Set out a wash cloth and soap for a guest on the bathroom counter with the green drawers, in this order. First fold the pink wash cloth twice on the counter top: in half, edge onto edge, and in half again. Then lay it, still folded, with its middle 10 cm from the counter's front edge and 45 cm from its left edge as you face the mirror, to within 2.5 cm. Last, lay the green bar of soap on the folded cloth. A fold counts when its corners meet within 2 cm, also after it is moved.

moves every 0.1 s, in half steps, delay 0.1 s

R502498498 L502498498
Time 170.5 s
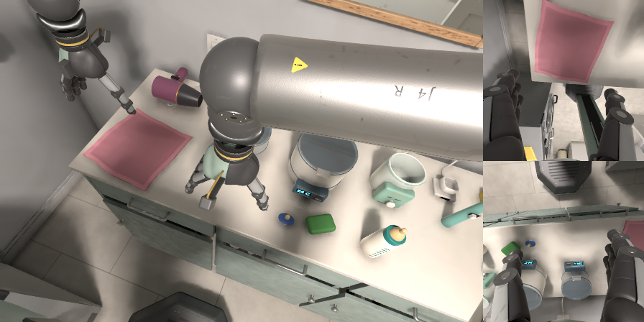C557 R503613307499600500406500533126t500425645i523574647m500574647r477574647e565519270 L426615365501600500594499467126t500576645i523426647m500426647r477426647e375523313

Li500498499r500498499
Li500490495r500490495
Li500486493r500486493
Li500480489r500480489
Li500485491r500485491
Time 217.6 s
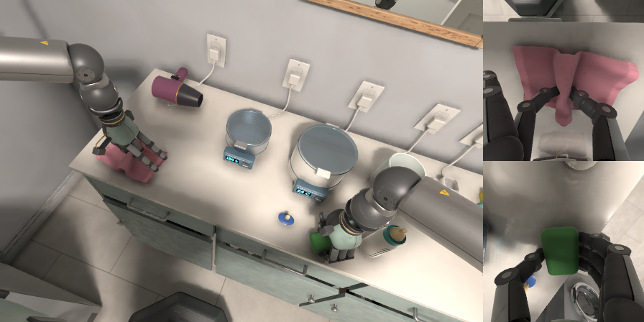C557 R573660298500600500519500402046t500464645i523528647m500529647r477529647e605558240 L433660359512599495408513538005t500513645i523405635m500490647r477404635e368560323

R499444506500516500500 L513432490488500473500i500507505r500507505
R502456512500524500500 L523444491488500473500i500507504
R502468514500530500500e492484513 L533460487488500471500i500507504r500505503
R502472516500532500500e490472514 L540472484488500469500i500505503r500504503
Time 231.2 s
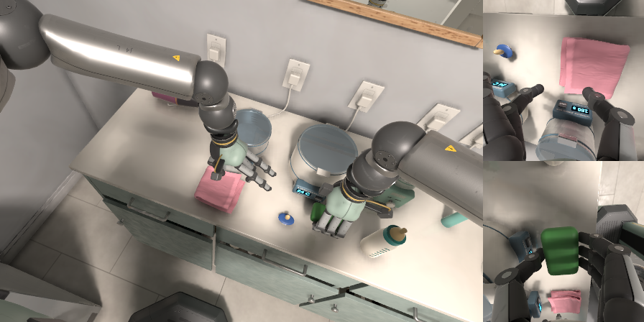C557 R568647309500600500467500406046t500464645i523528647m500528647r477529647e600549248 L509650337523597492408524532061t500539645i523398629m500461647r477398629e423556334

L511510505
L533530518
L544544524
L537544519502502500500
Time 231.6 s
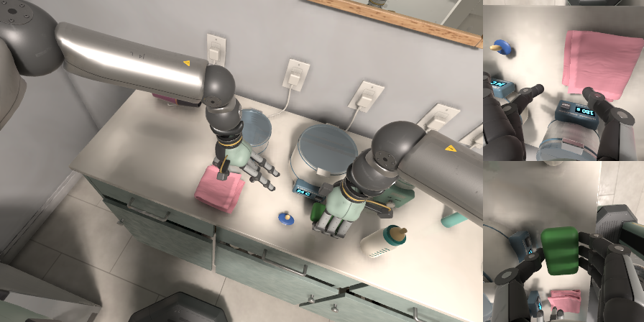C557 R568646309500600500467500406046t500464645i523528647m500528647r477529647e600548248 L515656341523597491408524532061t500539645i523398629m500461647r477398629e430560333

L521534509
L506526497502500498500
L496516488
L494506485
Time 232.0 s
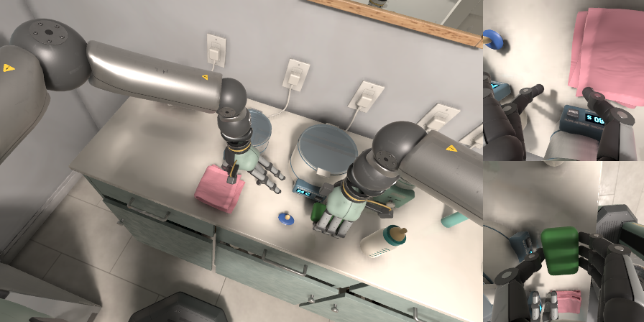C557 R568647309500600500467500406046t500464645i523528647m500528647r477529647e600548248 L518662342523597492409524533061t500539645i523398629m500461647r477398629e434564333

L495500480
L497500480
L498500484
L497498490
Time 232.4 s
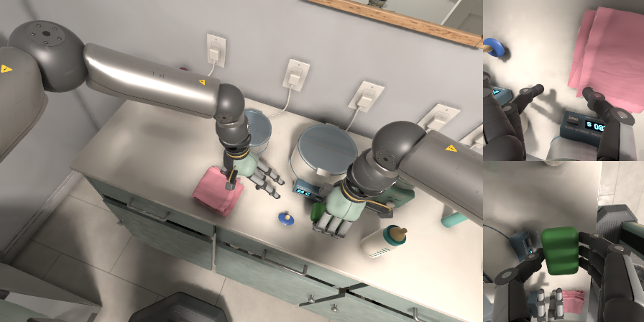C557 R568646309500600500467500406046t500464645i523528647m500528647r477529647e600548248 L518663338523597492409524533061t500539645i523398629m500461647r477398629e433564333

hold
hold
Lt500501500
R498498498 L498490498499500506500t500497500m500504500
L495476497495502519500t500495500m500505500
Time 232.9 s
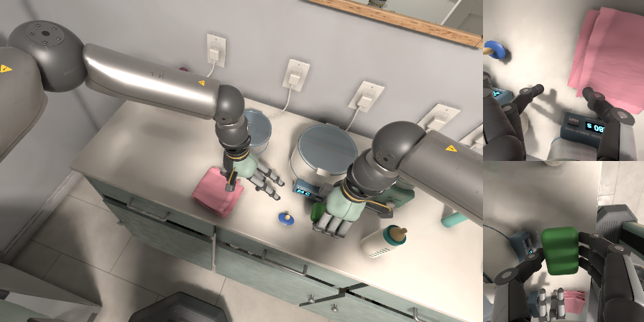C557 R568647309500600500467500406046t500464645i523528647m500528647r477529647e600549248 L518663337523597492409524533060t500539645i523398629m500461647r477398629e434564333

L488470487494502527500m500505500
L479478479494502529500t500499500m500501500
L470488474494502531500t500499500i500501501m500502500r500501501
L468490472494500531500t500499500i500499500r500500499e563478471
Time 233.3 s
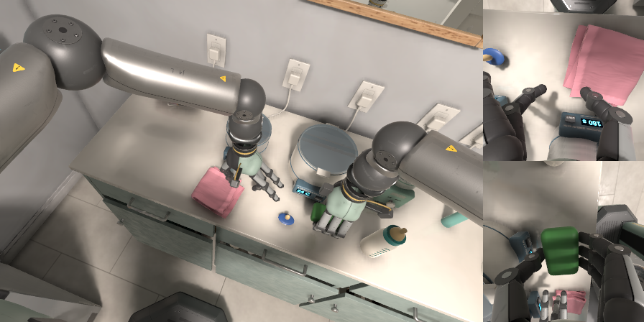C557 R568647309500600500467500406046t500464645i523528647m500528647r477529647e600549248 L515659335506599488406510533052t500536645i523398629m500466647r477398629e443560330

L475492477493522521500i500500501m500502500r500501500e555476472
L486494490492562503500i500502502r500501501e532476481
L495498497490588489500t500499500i500501500m500502500r500499499e518480487
L498498498490596485500t500499500r500499500
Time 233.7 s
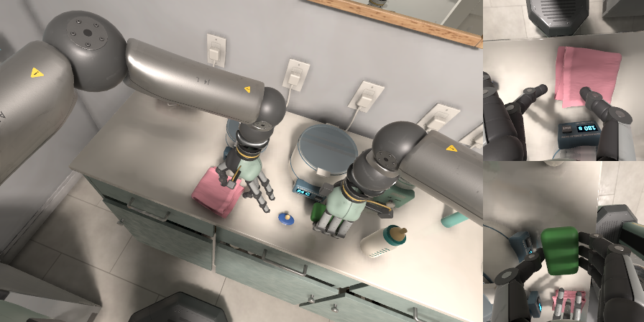C557 R568647309500600500467500406046t500464645i523528647m500528647r477529647e600548248 L510657331489598484415499553051t500535645i523398629m500467647r477399630e452554325

L498498498488596486500t500498500i500499499m500502500r500501501
L498498498488596484500t500499500i500496497r500499500e514472486
L498500498488596484500t500499500m500500499
L496498499490598483500t500499500e509490493
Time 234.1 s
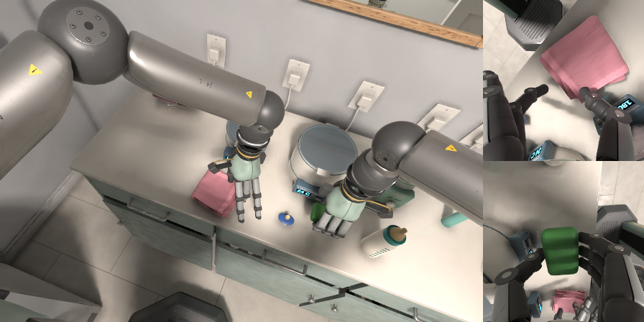C557 R568647309500600500467500406046t500464645i523528647m500528647r477529647e600548248 L510657331489598484482514597048t500534645i523400632m500469647r477397629e455547322

L498498498490596485500m500499500e502504500
L496498499490596485500r500498498e504506499
L498498498490574487500r500498498
Rt500519496i500488496 L498498498495536495500
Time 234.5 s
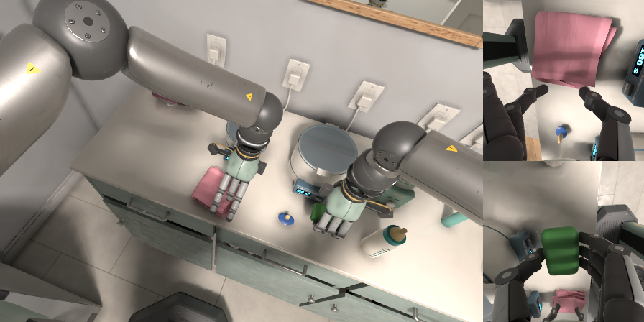C557 R568647309500600500467500406046t500464645i523528647m500528647r477529647e600548248 L510657331489598485551519584048t500534645i523398629m500468647r477399631e455547322

hold
hold
hold
L495522497502502498500e503528506
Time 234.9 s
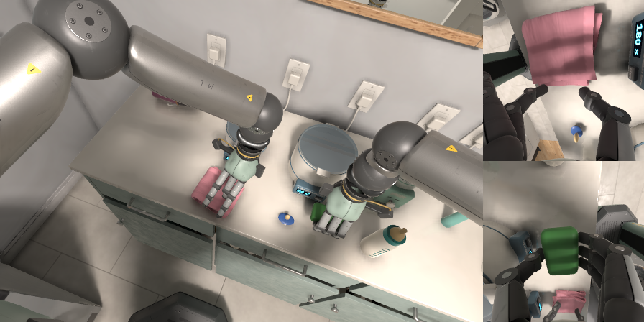C557 R568647309500600500467500406046t500464645i523528646m500528647r477528647e600548248 L510657331488598484559520578048t500534645i523397629m500468647r477399631e456546321

L497544494502504498500e503548510
L497546494500502500500e511550505
L497532496e510534501
L497518496e506514499
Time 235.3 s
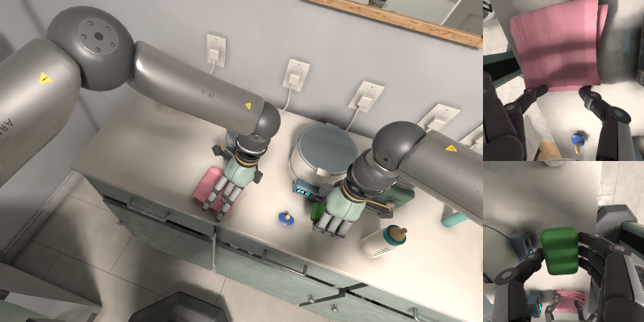C557 R568647309500600500467500406046t500464645i523528646m500528647r477528647e600548248 L510664330489598485560519578048t500534645i523397629m500468647r477399631e456553323

Le506504497
hold
hold
L495504497500500500500t500503500m500499500
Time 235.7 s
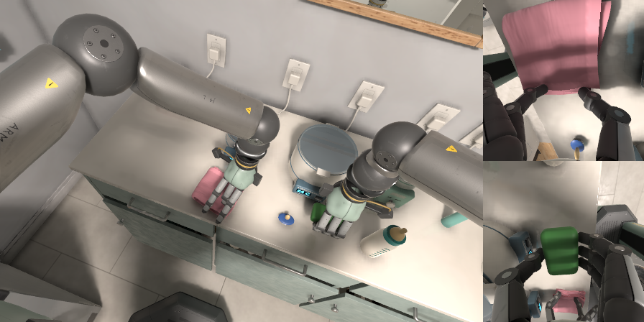C557 R568647309500600500467500406046t500464645i523528646m500528647r477528647e600548248 L510666330489598486560518578047t500533645i523397629m500468647r477399631e456554323

L495504497502500498500t500507500m500495500
Lt500512501m500491500
Lt500515500m500488499
L498502498502500498500t500516500m500489499
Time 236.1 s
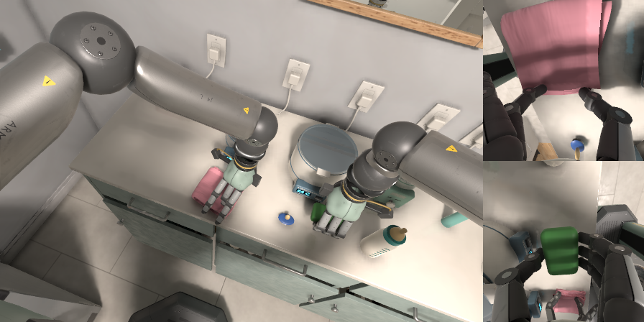C557 R568647309500600500467500406046t500464645i523528646m500528647r477528647e600548248 L510667330490599487560517578054t500535644i523397629m500463647r477399631e455554323

Lt500516500m500492499
L498502498502500498500t500514500m500495500
hold
Lt500504501m500500501r500498498
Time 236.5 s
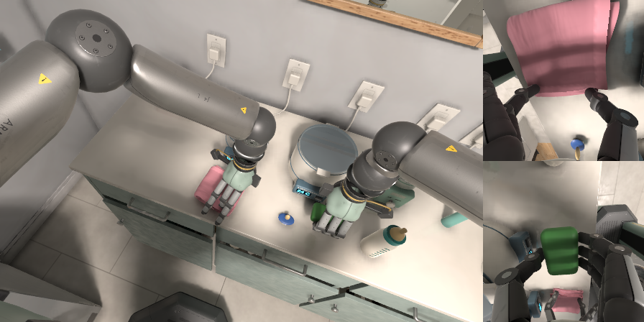C557 R568647309500600500467500406046t500464645i523528646m500528647r477528647e600548248 L510666330492599489561514578074t500546644i523397629m500454646r477399631e454554324

L498504500500500500500t500498501i500502501m500503501r500499499
Lt500496501i500502502
L496502499i500502502m500503500r500499499
Lt500498500i500502502r500499499
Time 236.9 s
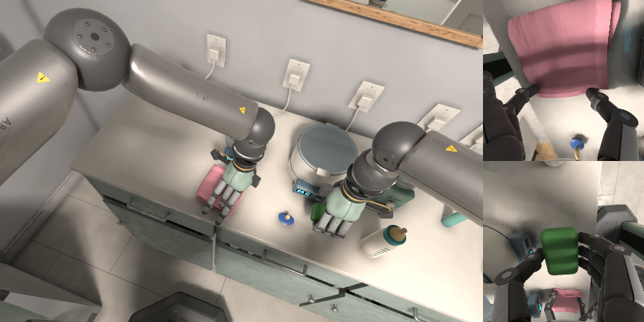C557 R568647309500600500467500406046t500464645i523528646m500528647r477528647e600548248 L511667330492599490561513578071t500544645i523399630m500456647r477400632e454553324

L495500497i500501501r500499499
L495486497
L496474499t500498500
L501470504m500502500
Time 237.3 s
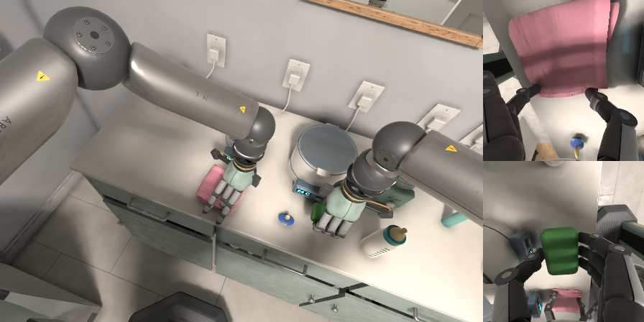C557 R568647309500600500467500406046t500464645i523528646m500528647r477528647e600548248 L511665330492599489561513578069t500544645i523400631m500457647r477401633e453552324

L507474507
L509488509502502500500
L507498509i500498498r500496496
Lt500496500m500504500
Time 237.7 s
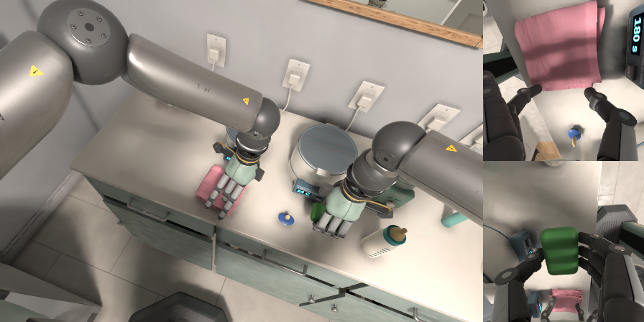C557 R568647309500600500467500406046t500464645i523528646m500528647r477528647e600548248 L512661332492599490561513578067t500542645i523400631m500458647r477401633e455550323

L498500500t500493500m500507500
Lt500490500m500510500
Lt500499500m500502500
Lt500499500i500498498m500502500r500497497
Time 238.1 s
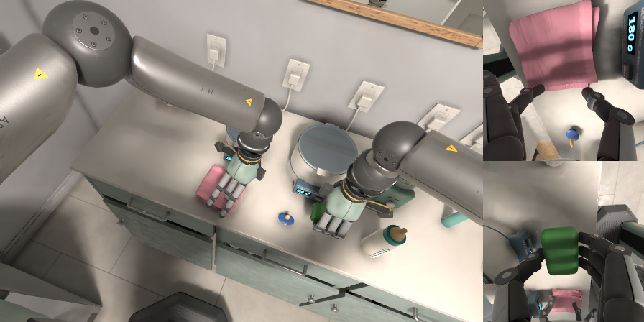C557 R568647309500600500467500406046t500464645i523528646m500528647r477528647e600548248 L513661333492599490561513578056t500537645i523400632m500464647r477402633e455551323

Lt500498500m500502500r500496496
Lt500495500m500505500
Li500497497m500505500
Lt500499500m500502500
Lt500499500m500502500r500498498
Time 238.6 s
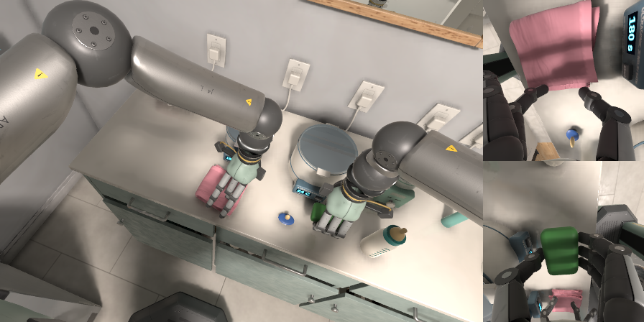C557 R568647309500600500467500406046t500464645i523528646m500528647r477528647e600548248 L513661333492599490561513578046t500533645i523401632m500470647r477402633e455551323

L500508498500498500500t500501500i500496496m500500499
L502524498498496500500t500502500m500498500
L500530498t500503500m500496500r500494495
L498528498498500500500t500503500m500496500
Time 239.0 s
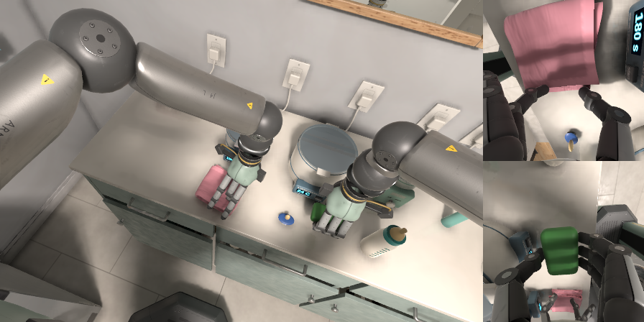C557 R568647309500600500467500406046t500464645i523528646m500528647r477528647e600548248 L513666333492599489560514579048t500534645i523401632m500468646r477403634e457554323

L498516498m500497500e508524499
L497508496500500500500t500503500
Lt500505501m500498501
Lm500497500
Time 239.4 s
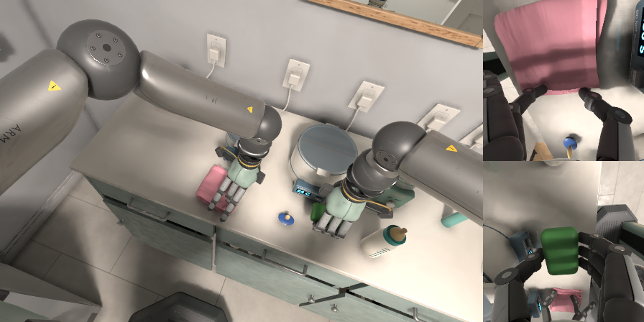C557 R568647309500600500467500406046t500464645i523528646m500528647r477528647e600548248 L513667333492599489560514579049t500533644i523401632m500467646r477398629e457556323

Lm500498500
L495506497t500509501m500494500
L493506493t500515501m500489500
L493506491500500500500t500517501m500487500
Ri500489498m500488497r500489497 L493506493t500518501m500488500
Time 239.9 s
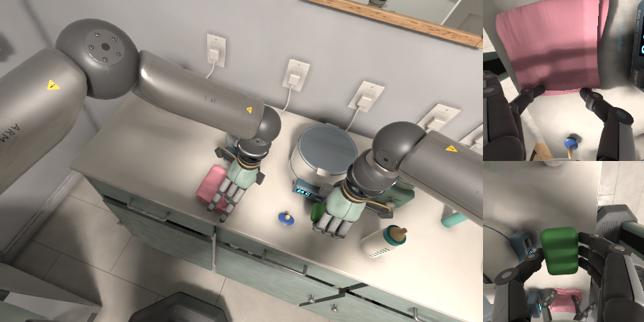C557 R568647309500600500467500406046t500464645i523528646m500528647r477528647e600548248 L513667332492599490560513579060t500537644i523401632m500460646r477398629e456556323

L493506495500500500500t500517500m500491500
L493506495t500516500
L493506495500502500500t500514500m500497500
Lt500504501i500497497m500500501
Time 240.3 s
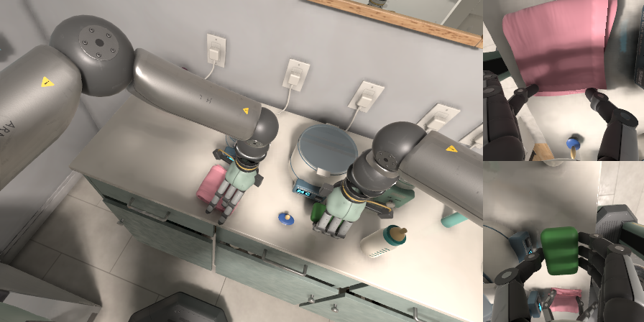C557 R568647309500600500467500406046t500464645i523528647m500528647r477528646e600548248 L512667331493599491560511579075t500546644i523401632m500453646r477398629e455555324

L498506498498500500500t500498501i500498498m500502501r500501501
Lt500497500m500503500
Lt500497500i500498498
Lr500501501
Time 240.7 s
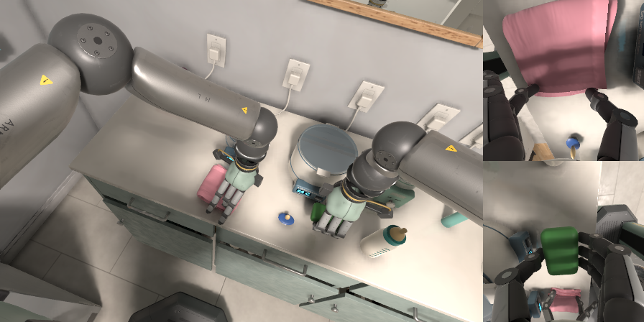C557 R568647309500600500467500406046t500464645i523528647m500528647r477528646e600548248 L513667331493599491560511579071t500544644i523402633m500455647r477398630e454555324

hold
L491506491i500498498
L481506480t500505501m500496501
L476498475t500512501m500489501r500499499
L481480482t500514500m500487500
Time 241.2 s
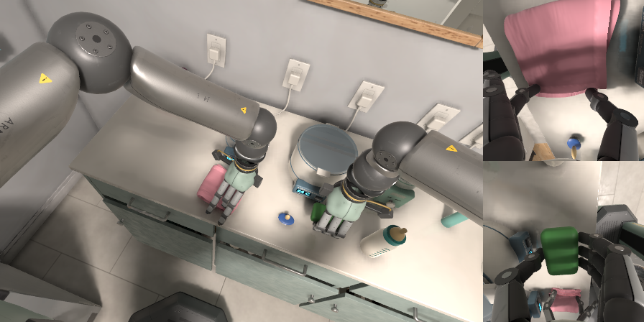C557 R568647309500600500467500406046t500464645i523528647m500528647r477528646e600548248 L511667329494599491560511579075t500547645i523404635m500454647r477399631e452554325

L491468495498494500500t500513500m500488499
L501472504504482497500t500510499r500498498
L503484508508472497500t500504500m500497500
L505490507508468497500t500501500
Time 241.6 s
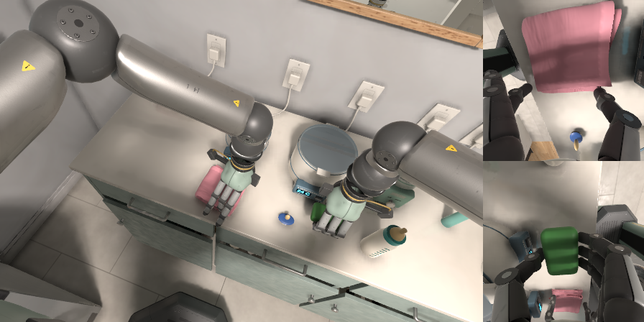C557 R568647309500600500467500406046t500464645i523528647m500528647r477528646e600548248 L510662329495600492555510583100t500559645i523405635m500442646r477399631e450552326

L505494509509468495500m500501500
L506496511511466494500m500501500
L505496509509472495500
L503496504504486497500
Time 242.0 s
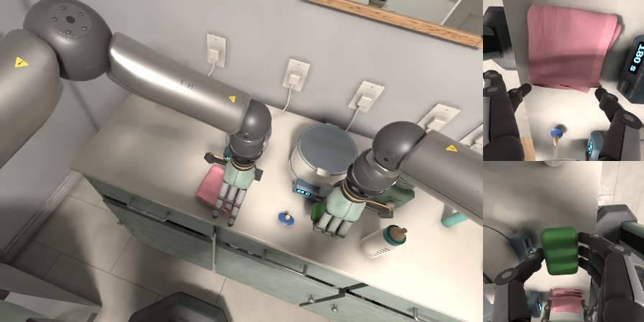C557 R568647309500600500467500406046t500464645i523528647m500528647r477528646e600548248 L512661332499600499530501595101t500560645i523405635m500442647r477399631e447553327

hold
hold
Lt500499500
L498504502504496499500
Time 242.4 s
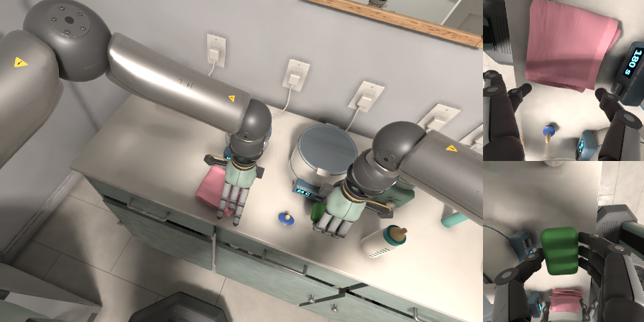C557 R568647309500600500467500406046t500464645i523528647m500528647r477528646e600548248 L512661332500600500527500596101t500560645i523405635m500442647r477399631e447553327

L501514508512490496500
L503524508514488496500
L503528504
L500524500
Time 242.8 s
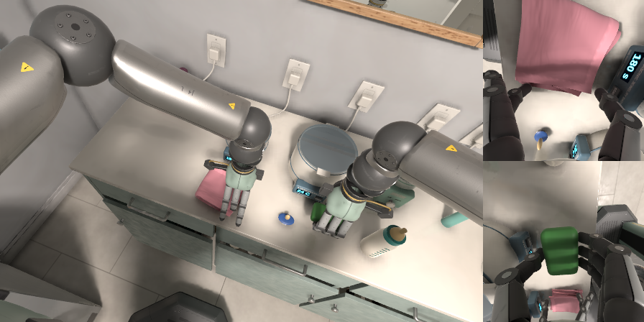C557 R568647309500600500467500406046t500464645i523528647m500528647r477528646e600548248 L513665334501600507521493598100t500560645i523405635m500442647r477399631e448556327

L498512498502500500500
hold
hold
L496500499
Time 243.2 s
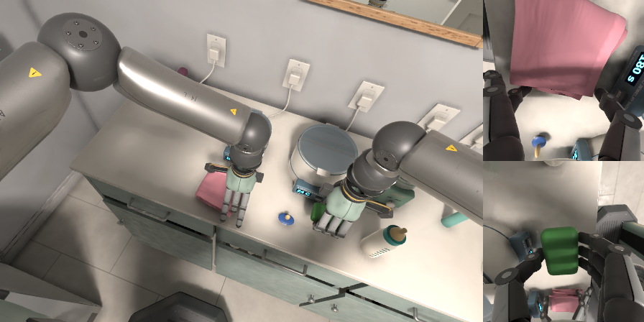C557 R568647309500600500467500406046t500464645i523528647m500528647r477528646e600548248 L513667334501600507521493598100t500560645i523405635m500442647r477399631e449557327

Lt500498500i500493494m500503500r500498498
L497500494t500494500m500506500
L497498492t500491500m500510500
L497498492t500491500m500506500
L495498495502500500500t500493500m500506500
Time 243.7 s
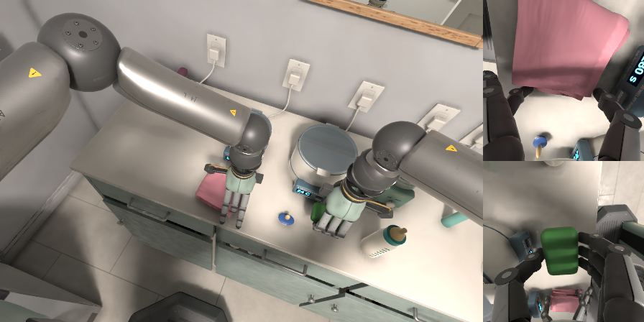C557 R568647309500600500467500406046t500464645i523528647m500528647r477528646e600548248 L513667333501600507521493598088t500554645i523401632m500448646r477400631e449557327

L495498493t500501500m500504500
L497498492t500501500
L497500492502500498500t500499500
L497500492t500501500m500502500
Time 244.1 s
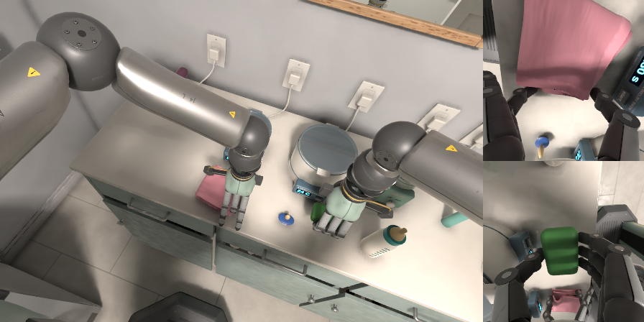C557 R568647309500600500467500406046t500464645i523528647m500528647r477528646e600548248 L513667332501600508521492598082t500552645i523400632m500452646r477400631e448557327

Lt500496500i500499499m500508500r500499499
Lt500494500i500502502m500510500r500503502
Li500505504r500505504
Lt500495500r500504503
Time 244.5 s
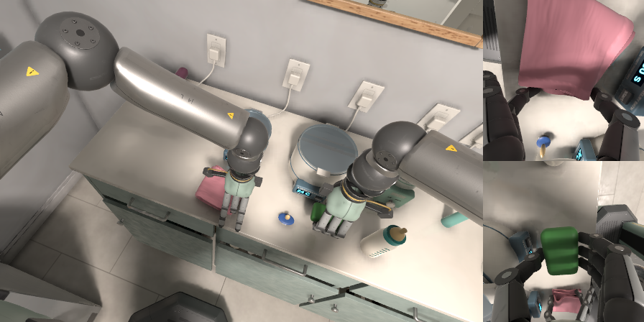C557 R568647309500600500467500406046t500464645i523528647m500528647r477528646e600548248 L513667331502600509520491597072t500549645i523401633m500460646r477403634e448557328

Lt500496500
Lm500502500r500497498
Lm500501500r500495496
L498498500t500499500i500499499m500499500r500496497
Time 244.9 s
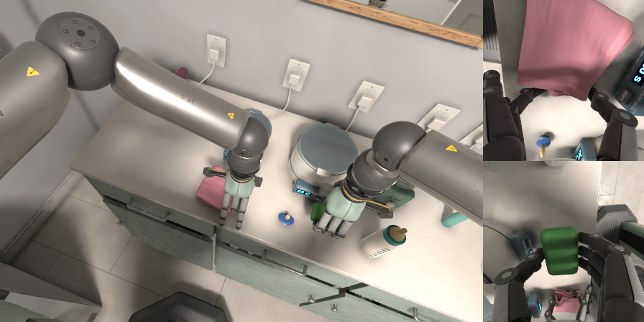C557 R568647309500600500467500406046t500464645i523528647m500528647r477528646e600548248 L513667331502600509520491597065t500545645i523405636m500463646r477407638e448557328

L498498502t500504500i500496497m500493500r500493495
L499498504t500508500i500493494m500487500r500493494
L499498504t500510500i500493494m500486500r500493494
L499498504m500487500r500495495
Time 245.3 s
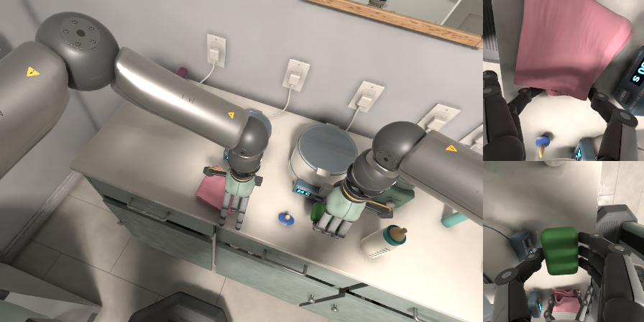C557 R568647309500600500467500406046t500464645i523528647m500528647r477528646e600548248 L513667332502600509521491597076t500549645i523400632m500455646r477401633e448557328

L499500504i500496496m500490500
L499488504m500493500
L498466500t500501500m500495500r500499499
L498450500m500499500e495466497
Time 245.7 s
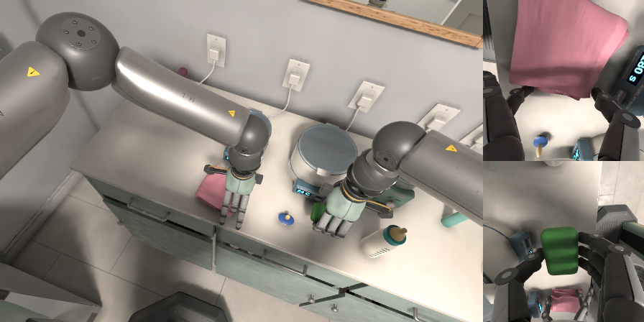C557 R568647309500600500467500406046t500464645i523528647m500528647r477528646e600548248 L513666333502600509520491597093t500554645i523400631m500444647r477398629e448555327

L499446504m500503500
L499460504m500504500
L498480502
hold
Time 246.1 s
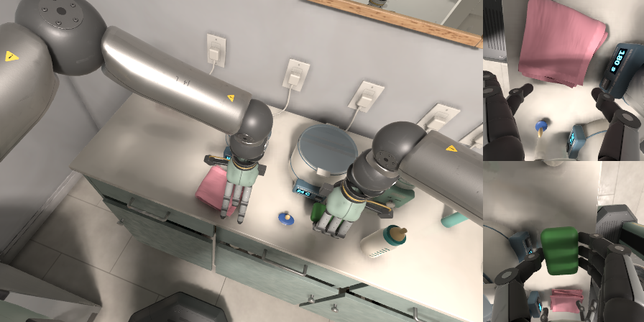C557 R568647309500600500467500406046t500464645i523528647m500528647r477528646e600548248 L514656334502600509521491597091t500554645i523400631m500446647r477397629e447550327

hold
L498498498
hold
L498496498
L498496498
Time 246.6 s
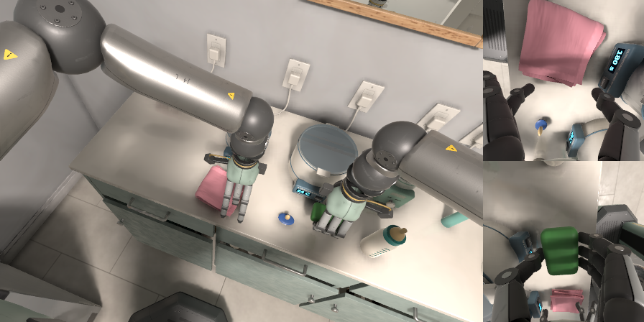C557 R568647309500600500467500406046t500464645i523528647m500528647r477528646e600548248 L514656334502600509521491597091t500555645i523400631m500446647r477397629e447549327

hold
hold
L484492504487500508500
L471486512472500514500
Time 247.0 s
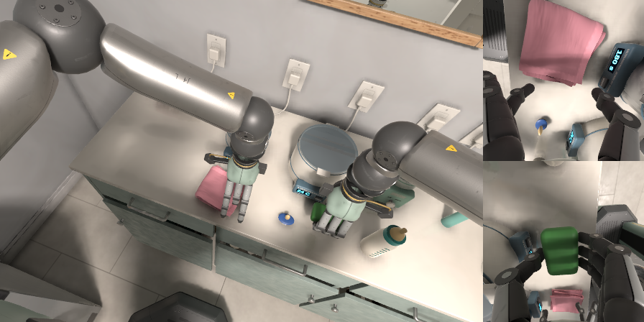C557 R568647309500600500467500406046t500464645i523528647m500528647r477528646e600548248 L513655334500600505521496598091t500555645i523400631m500446647r477397629e447549327

L466482515466500515500
L469484512469494512500
L481488507484464512500
L492494499500432512500
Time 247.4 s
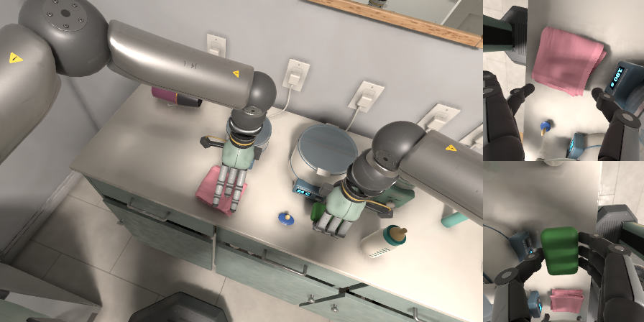C557 R568647309500600500467500406046t500464645i523528647m500528647r477528646e600548248 L507652337491598484515517597091t500555645i523400631m500447647r477397629e447550327

L495498497506418515500e504510499
L496500499508416515500
L498498498510416515500e508500497
L498498498508418513500
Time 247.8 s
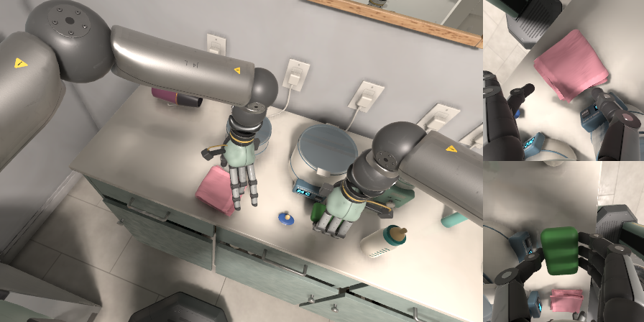C557 R568647309500600500467500406046t500464645i523528647m500528647r477528646e600548248 L507652337491598483447509584091t500555645i523400631m500447647r477397629e448553327

L498498498508418513500e506500497
L492502503508422513500
L477506523505450509500
L460512546e485508508
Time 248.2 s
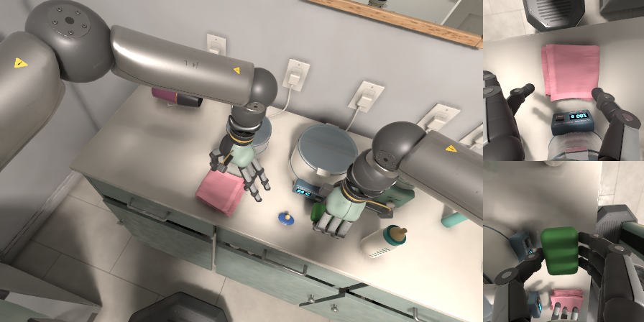C557 R568647309500600500467500406046t500464645i523528647m500528647r477528646e600548248 L505653339491598483412500547091t500555645i523400631m500447647r477397629e447554328

L452514559e483506508
L453514557e487506506
L470510532
L489500510
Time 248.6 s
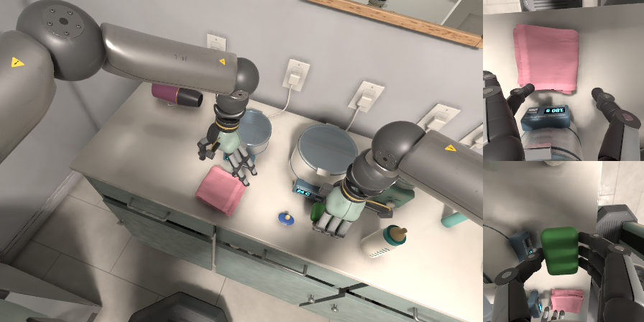C557 R568647309500600500467500406046t500464645i523528647m500528647r477528646e600548248 L497656350491598483411500546091t500555645i523400631m500447647r477397629e443555329

hold
L497498496
Li500499499m500498500r500501501
Lt500499500i500501501m500500501r500502501
